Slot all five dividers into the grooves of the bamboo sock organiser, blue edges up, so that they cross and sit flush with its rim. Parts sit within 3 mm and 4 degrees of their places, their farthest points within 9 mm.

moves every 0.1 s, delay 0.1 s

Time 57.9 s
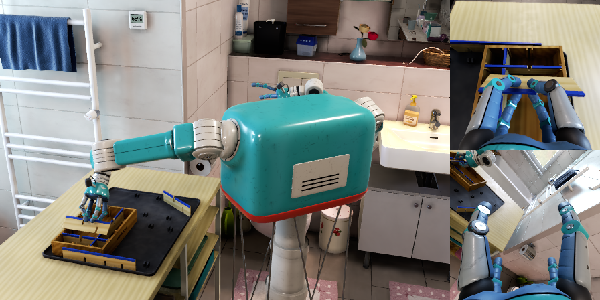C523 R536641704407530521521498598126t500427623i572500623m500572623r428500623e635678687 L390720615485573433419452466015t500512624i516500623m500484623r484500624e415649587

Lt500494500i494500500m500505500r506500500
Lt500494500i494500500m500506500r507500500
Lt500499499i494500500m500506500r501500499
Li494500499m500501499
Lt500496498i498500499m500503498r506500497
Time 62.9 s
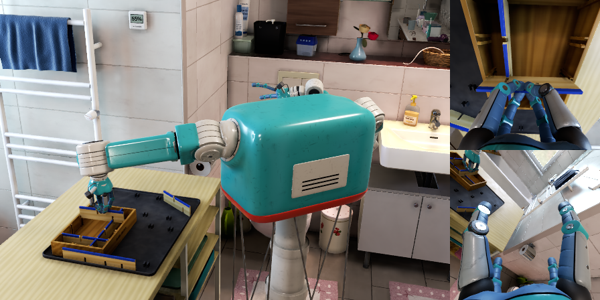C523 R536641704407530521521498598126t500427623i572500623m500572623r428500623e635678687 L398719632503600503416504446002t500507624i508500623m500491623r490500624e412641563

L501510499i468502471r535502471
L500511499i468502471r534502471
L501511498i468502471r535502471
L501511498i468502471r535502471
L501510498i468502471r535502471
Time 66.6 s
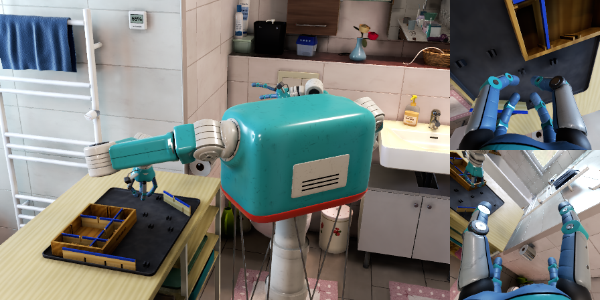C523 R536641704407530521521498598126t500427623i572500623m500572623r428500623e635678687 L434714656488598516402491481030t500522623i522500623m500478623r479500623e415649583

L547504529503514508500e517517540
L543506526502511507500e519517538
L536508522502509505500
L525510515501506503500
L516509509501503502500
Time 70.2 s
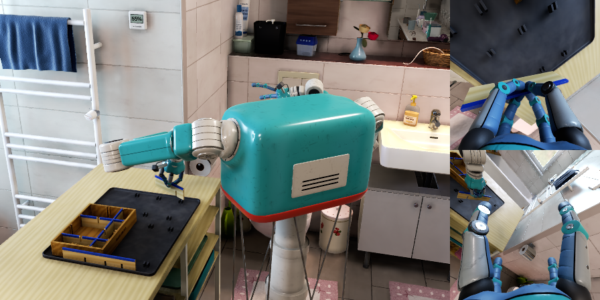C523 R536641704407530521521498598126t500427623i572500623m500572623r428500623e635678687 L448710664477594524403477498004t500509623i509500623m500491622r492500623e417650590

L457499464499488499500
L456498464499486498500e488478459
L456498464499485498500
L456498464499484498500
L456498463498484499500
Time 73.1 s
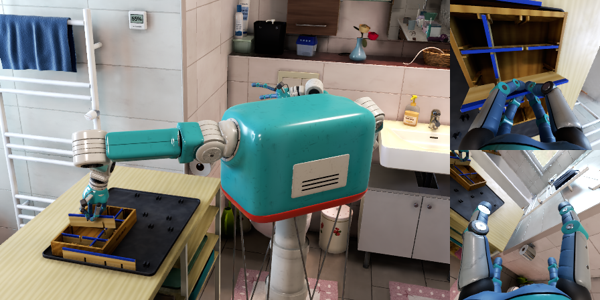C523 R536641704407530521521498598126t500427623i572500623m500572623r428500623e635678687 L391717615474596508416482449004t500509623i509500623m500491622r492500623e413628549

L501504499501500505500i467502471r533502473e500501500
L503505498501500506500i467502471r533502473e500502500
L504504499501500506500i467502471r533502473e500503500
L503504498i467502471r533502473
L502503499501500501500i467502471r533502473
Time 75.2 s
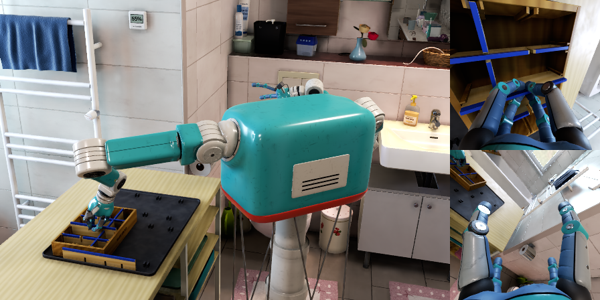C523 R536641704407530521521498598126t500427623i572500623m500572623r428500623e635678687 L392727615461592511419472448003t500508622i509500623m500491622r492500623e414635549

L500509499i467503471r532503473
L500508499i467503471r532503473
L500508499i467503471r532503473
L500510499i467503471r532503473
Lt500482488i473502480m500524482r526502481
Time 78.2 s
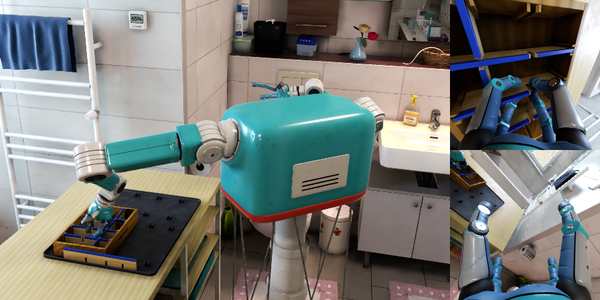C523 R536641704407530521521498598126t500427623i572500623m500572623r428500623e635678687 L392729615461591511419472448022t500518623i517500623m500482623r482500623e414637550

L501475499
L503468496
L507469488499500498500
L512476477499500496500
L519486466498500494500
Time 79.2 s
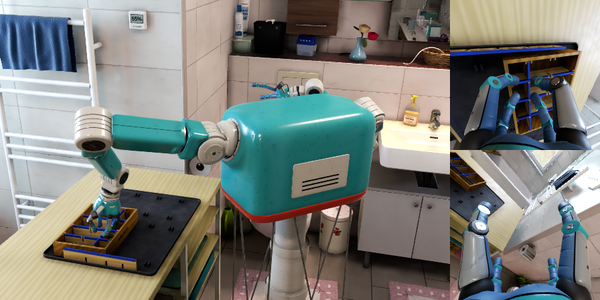C523 R536641704407530521521498598126t500427623i572500623m500572623r428500623e635678687 L408716588477597506415483450030t500522623i522500623m500478623r478500623e421606538

L517508469498500494500
L511508480499501497500
L505506490
L502504497500500499500
hold
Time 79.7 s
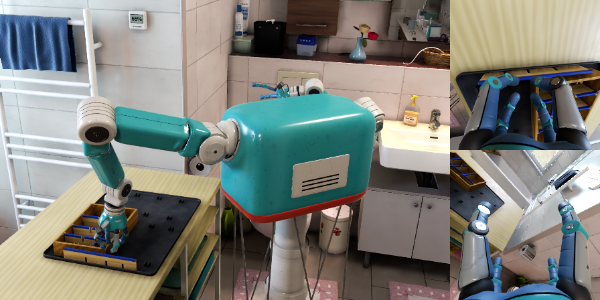C523 R536641704407530521521498598126t500427623i572500623m500572623r428500623e635678687 L415720576484599505414489451030t500522623i522500623m500478623r478500623e422605538

hold
hold
hold
L501500499500499500500
L503505499500498500500
L504511499t500496500i496500500m500504500r504500500
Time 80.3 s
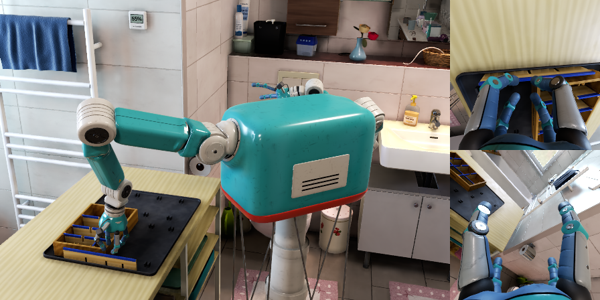C523 R536641704407530521521498598126t500427623i572500623m500572623r428500623e635678687 L416722576485599504414489450030t500522623i522500623m500478623r478500623e421606538

L502518498500499501500t500495500m500505500r505500500
L501522499t500495500i496500500m500505500r505500500
L501517499t500495500i495500500m500505500r506500500
L500509499t500495500i495500500m500505500r505500500
L500503500t500495500i495500500m500505500r506500500
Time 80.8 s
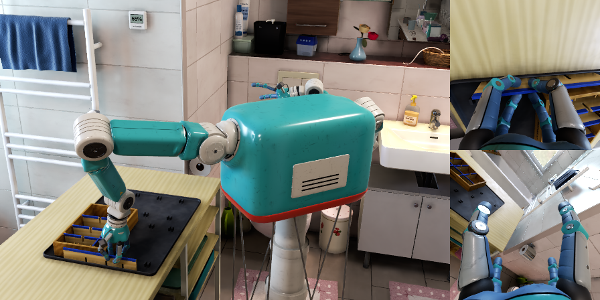C523 R536641704407530521521498598126t500427623i572500623m500572623r428500623e635678687 L417731576484599504415488449016t500514623i516500623m500485623r485500624e419615537

Lt500495500i495500500m500505500r506500500
Lt500495500i495500500m500505500r506500500
Li495500500m500506500r506500500
Lt500500499i495500500m500501500r501500499
Lt500494497i493500496m500508496r510500495
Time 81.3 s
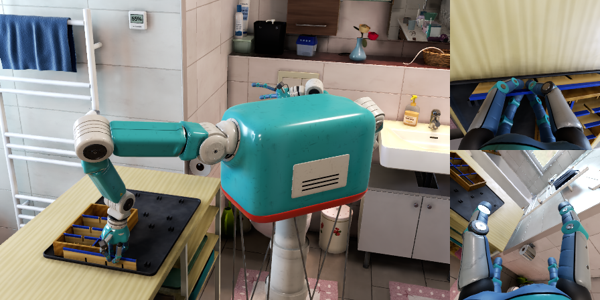C523 R536641704407530521521498598126t500427623i572500623m500572623r428500623e635678687 L417731576484599504415488449008t500511624i511500624m500489625r489500625e419615537

Lt500484490i480500486m500521485r523500484
L500496499t500476484i470500475m500532474r533500473
L500490500t500476482i469500473m500533472r534500470
L500477500m500532473r533500471
L501466500t500477483
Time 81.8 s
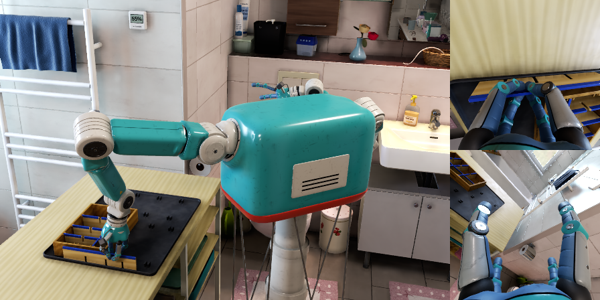C523 R536641704407530521521498598126t500427623i572500623m500572623r428500623e635678687 L416727576484599504415488449003t500508622i509500622m500491622r491500623e420611537

L500460500500502500500
L500460502500505500500
L498470503501510500500
L496482504501515500500
L493492507501519500500e503496499
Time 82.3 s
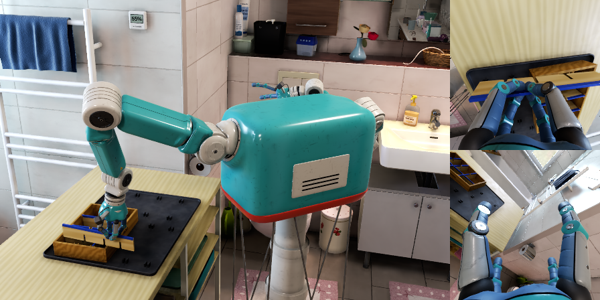C523 R536641704407530521521498598126t500427623i572500623m500572623r428500623e635678687 L416710577485599507409489461003t500508622i509500622m500491622r491500623e426593539

L490497511501520500500
L488499515501520500500
L486499517500520501500
L484499519500520501500
L483499519501520501500
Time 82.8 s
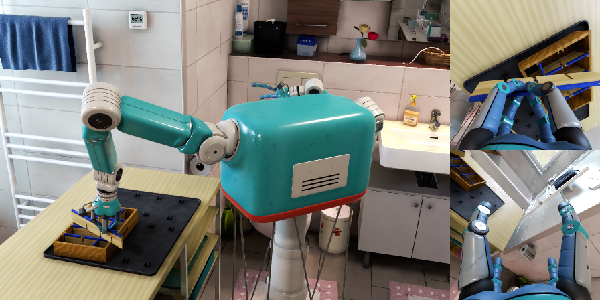C523 R536641704407530521521498598126t500427623i572500623m500572623r428500623e635678687 L410710584488598513401489493003t500508622i509500622m500491622r491500623e425595539

L483498519501520501500
L483498519501520501500
L483499519501520501500
L483499520501520501500
L484499519500520501500
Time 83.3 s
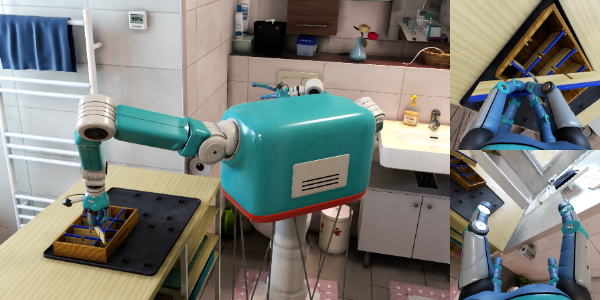C523 R536641704407530521521498598126t500427623i572500623m500572623r428500623e635678687 L400710596493598519406488532003t500508622i509500622m500491622r491500623e421604539

L484499519500520501500
L484499519500520501500
L485499518500520501500
L486500516501520501500
L488501513501520500500
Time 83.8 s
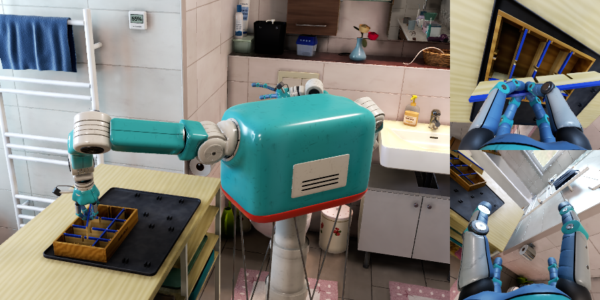C523 R536641704407530521521498598126t500427623i572500623m500572623r428500623e635678687 L391710606500598521424486564003t500508622i509500622m500491622r491500623e417615541

L491502509500519500500
L494503507500518501500
L497504504501515501500
L499504501501510500500
L499502499
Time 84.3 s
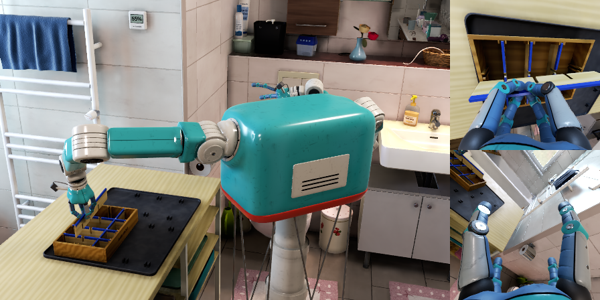C523 R536641704407530521521498598126t500427623i572500623m500572623r428500623e635678687 L388712610506597522445485582003t500508622i509500622m500491622r491500623e416622543

L500500499500501500500
hold
hold
L500499500
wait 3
L501503499501500499500
L501508499501500498500
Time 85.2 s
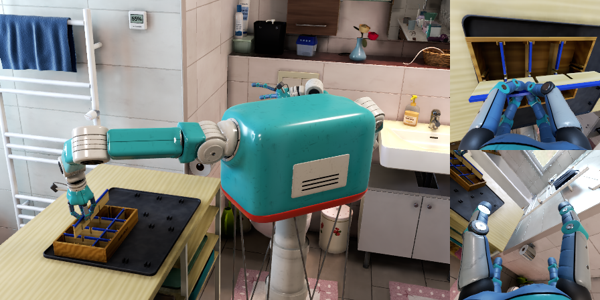C523 R536641704407530521521498598126t500427623i572500623m500572623r428500623e635678687 L388713610506597521447485583003t500508622i509500622m500491622r491500623e415623543

L500508499501500498500
L500505500
L500505500
L501506499
L500504497
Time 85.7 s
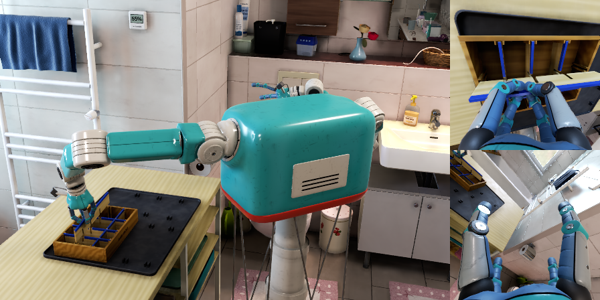C523 R536641704407530521521498598126t500427623i572500623m500572623r428500623e635678687 L388717610509597523447485583003t500508622i509500622m500491622r491500623e415627544

L499502496499500500500
L499502496497500501500
L500502499496500501500
L501502501495500501500
L501502502496500501500
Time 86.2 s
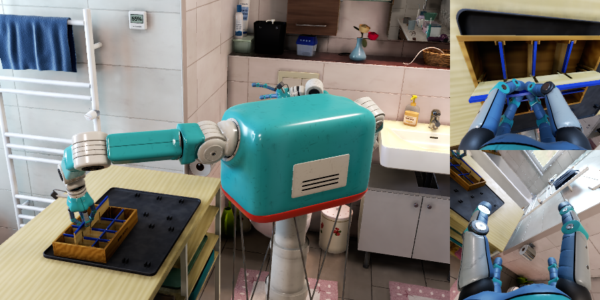C523 R536641704407530521521498598126t500427623i572500623m500572623r428500623e635678687 L388719609508598518447489584003t500508622i509500622m500491622r492500623e414628545

L501503503
L501503503499500500500
L501502502
hold
L501501501
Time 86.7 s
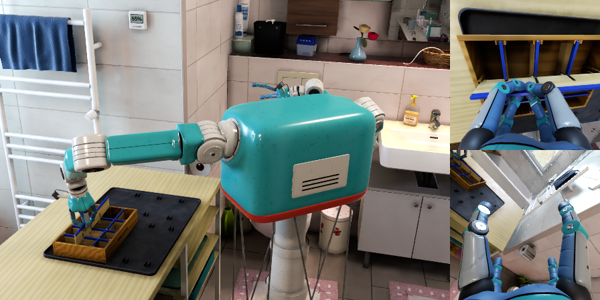C523 R536641704407530521521498598126t500427623i572500623m500572623r428500623e635678687 L388720609507599515447491584003t500508622i509500622m500491622r492500623e414630546

hold
Lt499478484m499532473r533500472
Lm499532473
Lm499532473
L500500500m499532473
L500499499500501499500m499532473
L500499498m499532473
L500499498498500500500m499532473
L500500499497500501500m499532473
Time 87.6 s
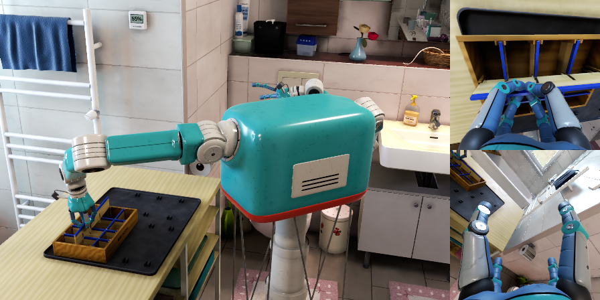C523 R536641704407530521521498598126t500427623i572500623m500572623r428500623e635678687 L388720609508599515447492585003t500508622i509500622m500491622r492500623e414630546

L501502500497500501500m499532473
L501503501497500501500t499478484m499532473
L501504501497500501500t499478484m499532473
Lt499478484m498532473
L500500500499500500500t499478484m498532473
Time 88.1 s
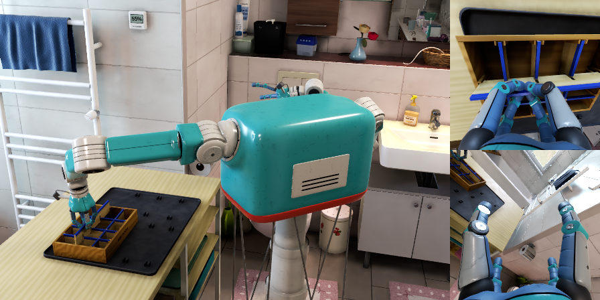C523 R536641704407530521521498598126t500427623i572500623m500572623r428500623e635678687 L388722609506599510448495585003t500508622i509500622m500491622r492500623e414631548

Lt499478484m498532473
Lt499478484m498532473
Lt499478484m498532473
Lt499478484m498532473
L500500499t499478484m498532473
L500502499t499478484m498532473
L500505499501500500500t499478484m498532473
L500509499t499478484m498532472
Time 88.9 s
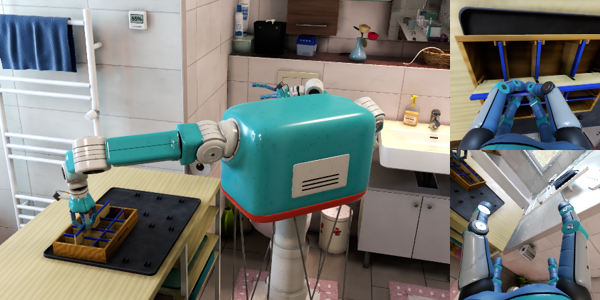C523 R536641704407530521521498598126t500427623i572500623m500572623r428500623e635678687 L388723609507599511448494585003t500508622i509500622m500491622r492500623e414632548

L500511499t499478484i469500473m498532472
L500512499t499478484m498532472
L500512499t499478484m498532472
L500511499t499478484m498532472
L500510499499500501500t499478484m498532472
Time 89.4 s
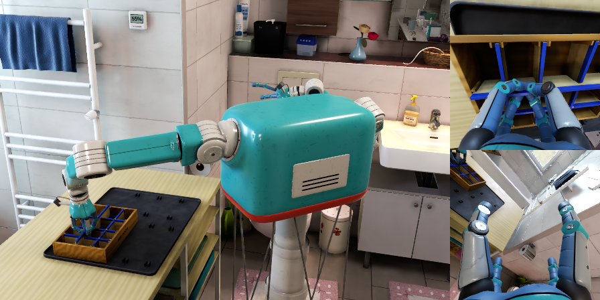C523 R536641704407530521521498598126t500427623i572500623m500572623r428500623e635678687 L388728609507599511448494585003t500508622i509500622m500491622r492500623e414636549

L500510499t499478484m498532472
L500509499498500500500t499478484m498532472
L500510499t499478484m498532472
Lt499483489i475500481m498526481r526500481
L500507499500500500500t500494497i491500495m499510495r510500495
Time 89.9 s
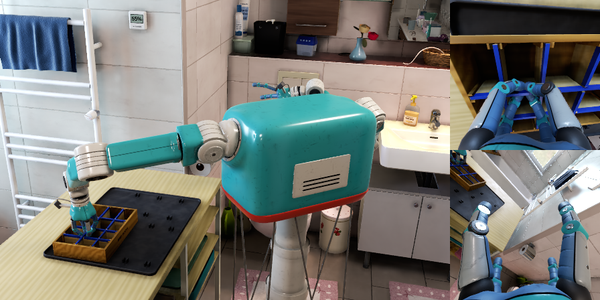C523 R536641704407530521521498598126t500427623i572500623m500572623r428500623e635678687 L388730609506599510448495585003t500508622i509500622m500491622r491500623e414638550

L500503499t500501500i501500500m500499500r499500500
Lt500502500i502500500m500498500r498500500
L500503499500500499500t500503500i503500500m500497500r497500500
Li503500500
hold
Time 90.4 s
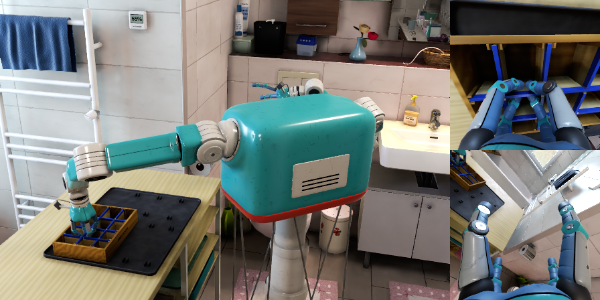C523 R536641704407530521521498598126t500427623i572500623m500572623r428500623e635678687 L388730609507599510448495585009t500511623i511500622m500488623r489500623e414638550

Lt500502499i503500500m500497500r497500500
hold
L500499499i504500500r496500500
Li504500501m500496500r495500501
Li505500501m500495500r494500501
L500498499t500500501i505500502m500495501r493500502
L500497499t500502501i508500502m500493502r490500502
L500494500i509500503m500491503r488500503
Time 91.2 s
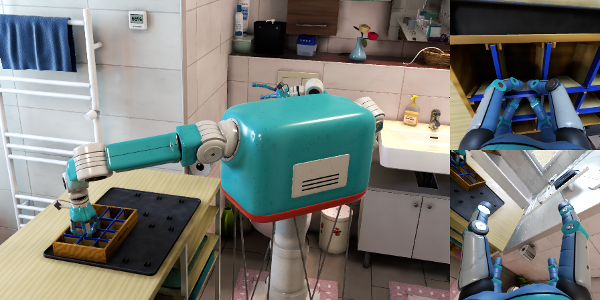C523 R536641704407530521521498598126t500427623i572500623m500572623r428500623e635678687 L388730609507599510448495585012t500514622i512500621m500488621r489500621e414637549

L500489500t500506501i513500503m500487503r484500503
L501478500t500507500i514500502m500486502r483500502
L503467499t500505500i511500501m500492501r490500501
L510457496t500511500i510500500m500492500r492500500
L519454492t500511500i506500499m500494499
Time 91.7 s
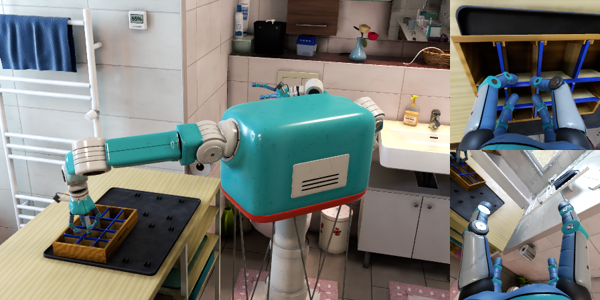C523 R536641704407530521521498598126t500427623i572500623m500572623r428500623e635678687 L389720609507599510448495585034t500521623i528500624m500474624r472500624e414627546

L527456489501500500500i503500499
L529462488
L522474490
L513487494
L505495498
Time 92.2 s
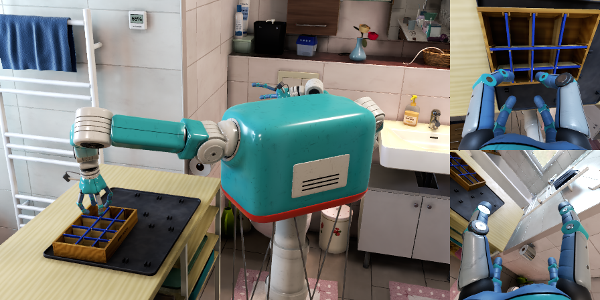C523 R536641704407530521521498598126t500427623i572500623m500572623r428500623e635678687 L401701604506599511448494585049t500531623i532500623m500469623r468500624e419608540

L501498499
hold
hold
hold
hold
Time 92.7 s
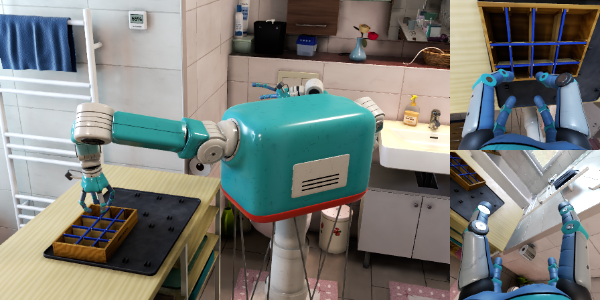C523 R536641704407530521521498598126t500427623i572500623m500572623r428500623e635678687 L402701603507599511448494585050t500531623i532500623m500468623r468500624e420607540

hold
hold
hold
hold
